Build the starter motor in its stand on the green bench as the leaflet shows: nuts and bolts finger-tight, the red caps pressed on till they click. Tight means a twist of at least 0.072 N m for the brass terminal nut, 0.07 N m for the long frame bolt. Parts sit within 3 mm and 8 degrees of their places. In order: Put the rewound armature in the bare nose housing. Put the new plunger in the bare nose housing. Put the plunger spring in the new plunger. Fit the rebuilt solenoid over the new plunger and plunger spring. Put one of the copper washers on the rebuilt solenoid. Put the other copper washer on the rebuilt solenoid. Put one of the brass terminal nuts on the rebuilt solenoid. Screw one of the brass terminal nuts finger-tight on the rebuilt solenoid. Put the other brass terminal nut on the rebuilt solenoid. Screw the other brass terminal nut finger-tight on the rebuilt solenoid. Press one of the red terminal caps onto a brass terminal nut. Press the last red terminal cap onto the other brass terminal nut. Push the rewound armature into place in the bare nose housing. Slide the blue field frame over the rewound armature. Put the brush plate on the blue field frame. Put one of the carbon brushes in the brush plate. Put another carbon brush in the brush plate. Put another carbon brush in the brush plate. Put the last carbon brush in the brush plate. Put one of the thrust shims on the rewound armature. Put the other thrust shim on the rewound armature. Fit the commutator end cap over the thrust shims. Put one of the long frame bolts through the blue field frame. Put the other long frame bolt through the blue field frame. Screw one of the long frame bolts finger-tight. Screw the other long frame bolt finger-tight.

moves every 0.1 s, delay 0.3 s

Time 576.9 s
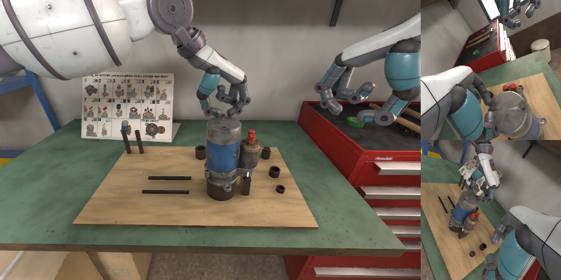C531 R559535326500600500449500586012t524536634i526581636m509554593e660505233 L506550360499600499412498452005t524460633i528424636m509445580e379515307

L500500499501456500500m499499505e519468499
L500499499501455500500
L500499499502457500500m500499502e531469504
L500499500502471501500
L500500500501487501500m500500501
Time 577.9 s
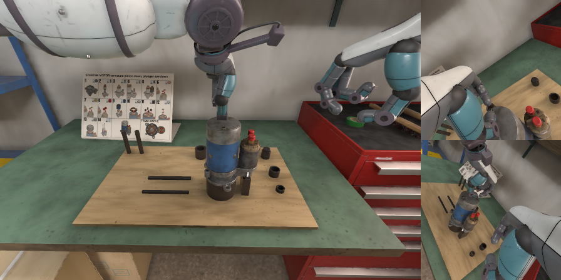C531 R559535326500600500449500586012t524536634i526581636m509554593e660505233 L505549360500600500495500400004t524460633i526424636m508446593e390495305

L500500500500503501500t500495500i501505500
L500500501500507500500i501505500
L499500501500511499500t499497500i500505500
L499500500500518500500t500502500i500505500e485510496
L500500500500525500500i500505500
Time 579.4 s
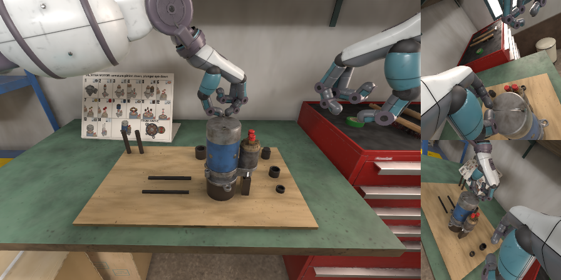C531 R559535326500600500449500586012t524536634i526581636m509554593e660505233 L506549360499600501403499476000t524455633i528431636m508446585e380519309

L501502500498544501500m500499497
L501502500499544501500
L500502500499531501500e531504514
L500502501499514501500
hold
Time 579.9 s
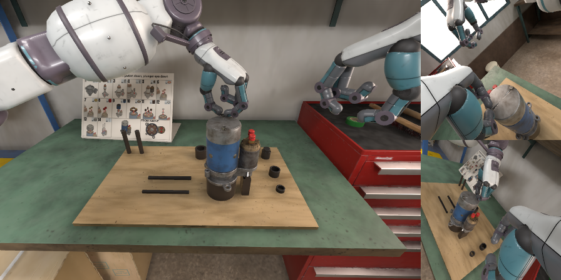C531 R559535326500600500449500586012t524536634i526581636m509554593e660505233 L506549360500600500414500550000t523455633i527431635m508445580e396528319

Li501507497m500499499
Lt501494497i501506498
L499502500500498501500t501498499i501502499
L499502500500495501500t500501500i500499500m500501501
L499502500500484500500
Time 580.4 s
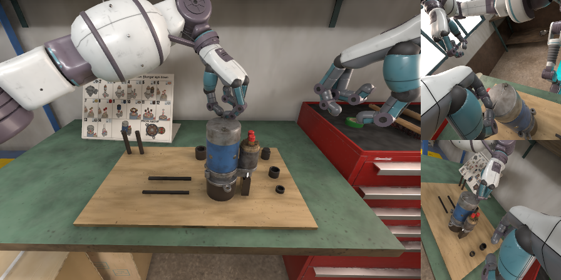C531 R559535326500600500449500586012t524536634i526581636m509554593e660505233 L507550360500600500420500561000t524455633i527431635m508444579e400529321

L499501500500472500500
L499500500500462500500t500502500i500498500e466489483
L499499500500458499500t500503500i500497500
L499499499501456499500t500505500i499495500e466480478
L499499499501456499500t500503500m500500503
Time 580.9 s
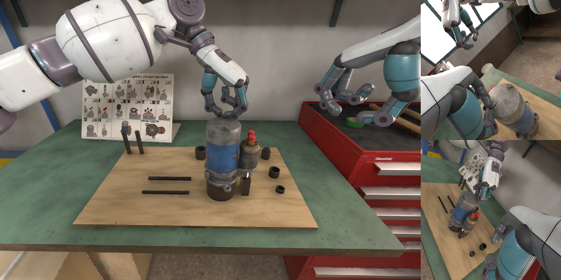C531 R559535326500600500449500586012t524536634i526581636m509554593e660505233 L507550360498600499404499530000t524456633i527430635m508445580e392527316

L499498499501456499500t500501500m500501507e476470478
L499499500501457498500i500499500m500500507
L499499499501458499500m500500507
L499499499501458499500m500500506e499468488
L499499499501457500500m500501504
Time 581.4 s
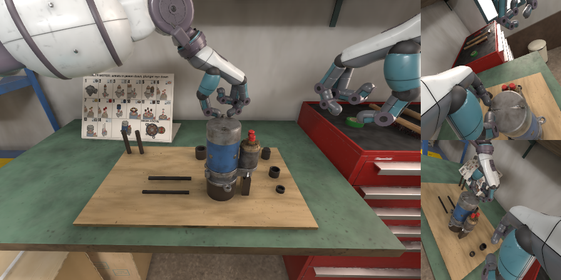C531 R559535326500600500449500586012t524536634i526581636m509554593e660505233 L506550360499600499411498455004t524460633i527425635m508446586e379514306

L499499499501457500500m500500503
L500499499501456500500e523467500
L500499500501456501500
L501499499502466501500e527481507
L501500500502483501500
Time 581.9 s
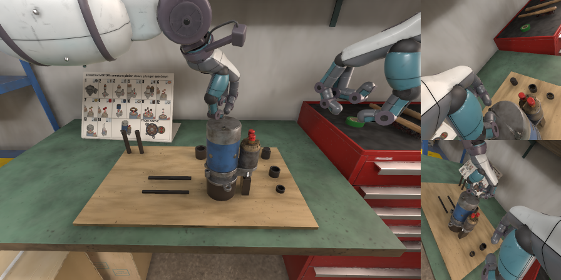C531 R559535326500600500449500586012t524536634i526581636m509554593e660505233 L505550360501600498465498406004t524460633i527424635m508446592e383499303

L499500500501495501500
hold
hold
hold
L501500500500501500500t500498500i500502500
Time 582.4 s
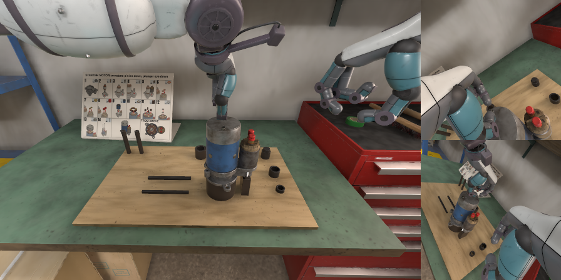C531 R559535326500600500449500586012t524536634i526581636m509554593e660505233 L505549360500600500495500400004t524460633i527424635m508446593e390494305

L501501500500503500500t500495500i500505500
L500501501500506500500
L499500501500511500500t500496500i500505500
L499500500500518500500t500497500i500505500
L500500500500526500500t500501500i500505500
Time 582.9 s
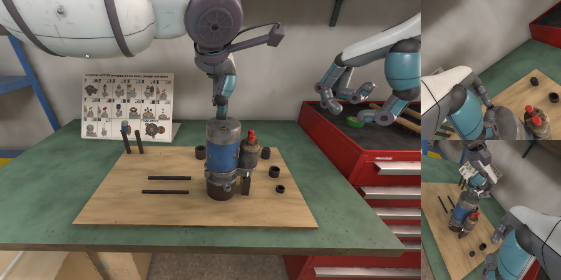C531 R559535326500600500449500586012t524536634i526581636m509554593e660505233 L505549360500600500491500400000t524456633i527428635m508446593e389495305

L501500501499534500500t500500499i500501499
L501501501499540500500t501497498i501503498m500500498e479527498
L501501500499542499500t501494497i501505496m500501496
L501500500500543499500t501493497i501506497
L501501500500542499500t501493497i501507496m500500496e497530508
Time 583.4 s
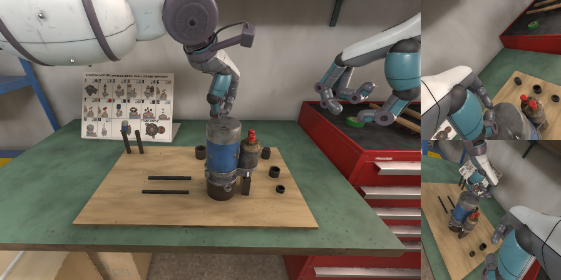C531 R559535326500600500449500586012t524536634i526581636m509554593e660505233 L505549360498600499445499417000t524456633i527431636m508446592e381504304

L502501500499542499500m500500496
L502501499499542500500m500500496
L502501499499544500500m500500496e520528519
L502502499499544500500
L502502499499544500500m500500496e532518521
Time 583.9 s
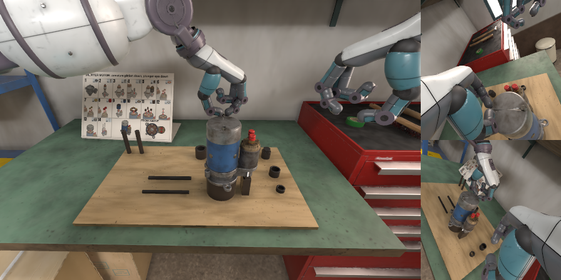C531 R559535326500600500449500586012t524536634i526581636m509554593e660505233 L506549360499600500403499476000t524455633i527431636m509446586e381519309

L501502499499544501500
L501502499499543502500m500499497
L500502500499530501500
L500501500499514501500e515500506
Lm500499499
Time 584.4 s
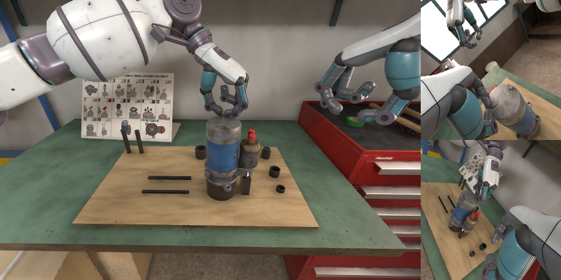C531 R559535326500600500449500586012t524536634i526581636m509554593e660505233 L506549360501600500414500551000t524455633i527431635m509446580e396528319

hold
Lt500495497i501506497
L499501500500497501500t500498499i500503499
L499501500500494501500t500501500i500499500m500501501
L499501500500484500500
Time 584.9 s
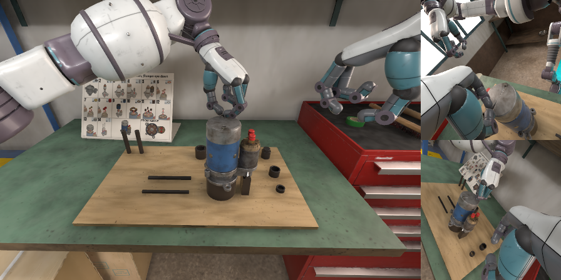C531 R559535326500600500449500586012t524536634i526581636m509554593e660505233 L507549360500600500421500561000t524455633i527431635m509444579e400528321

L499501501500472500500e474494488
L499500500500462500500t500502500i500498500
L499499499501458499500t500503500i499497500e462484478
L499500499501456499500t500504500i499496500
L499499500501456499500i499496500m500500503
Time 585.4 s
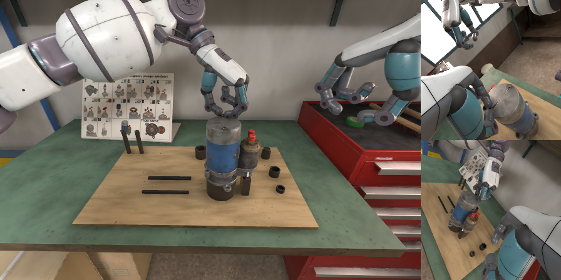C531 R559535326500600500449500586012t524536634i526581636m509554593e660505233 L507550360498600499404499530000t524456633i527429635m509445580e392527316

L499498500501456499500t500501500m500501506e477471479
L499499500501457499500m500500507
L499498499502458499500m500500507
L499499499502458499500m500500506e499468488
L499499500502457499500m500500503
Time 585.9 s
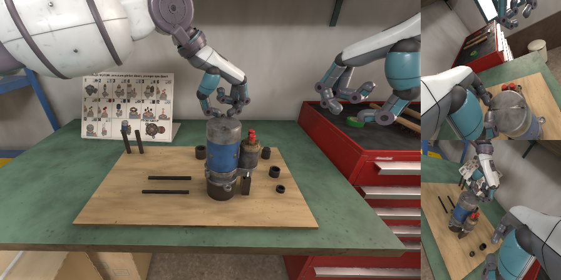C531 R559535326500600500449500586012t524536634i526581636m509554593e660505233 L506550360498600498411498455004t524460633i526424635m509446585e379514307

L500499500501457499500m500500503e515467496
L500499499501456500500
L500498499501456501500
L501499499501466501500e526484508
L501499500501483501500
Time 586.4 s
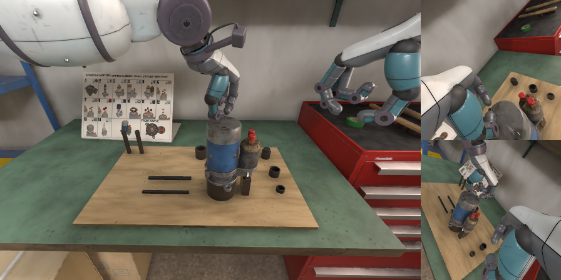C531 R559535326500600500449500586012t524536634i526581636m509554593e660505233 L505550360500600498465499406004t524460633i526424635m509446592e383499303

L499501501501495501500
hold
hold
L501499499500501500500t500496500i500504500
L501500500500502500500t500495500i501505500
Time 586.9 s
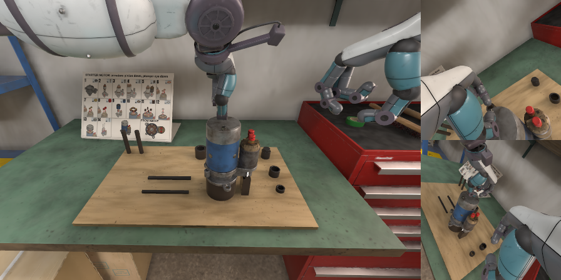C531 R559535326500600500449500586012t524536634i526581636m509554593e660505233 L505549360500600500495500400004t524460633i526424635m509446592e390495305

L500500500500505500500i501505500
L500500500500509500500t500497500i501505500
L500500500500515500500t500502500i500505500
L500500501500522500500t500501500i500502500
L500501501500531500500t500499499i500502498e480519496
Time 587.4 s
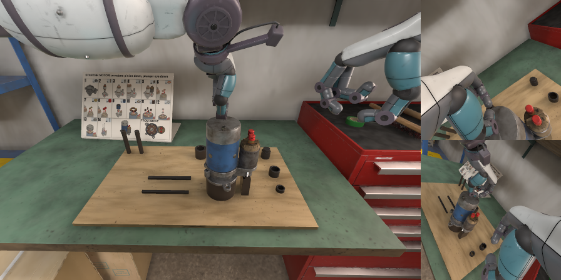C531 R559535326500600500449500586012t524536634i526581636m509554593e660505233 L505549360500600500488500401000t524455633i527430636m509446592e388496305

L500501500500538500500t501497499i501502498m500500497
L500500500499542500500m500500496
L501501500499543499500t501496498i501504498
L501501501499542499500i501506497m500500496e495530507
L501501500499542499500t500495498m500500496
